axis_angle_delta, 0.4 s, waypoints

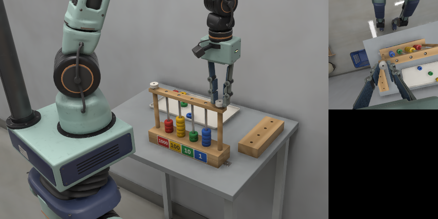R 404 -119 228, 0 0 -100, -20 98 0, 27. Base. Camera -379 -819 781, 55 68 -49, 75 -66 -7

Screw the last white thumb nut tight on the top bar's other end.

position: 0.0 0.1 -0.1; rotation: 0.08 0.01 -1.00 0.4; gripper: 3.7
base: 0.0 0.0 0.0
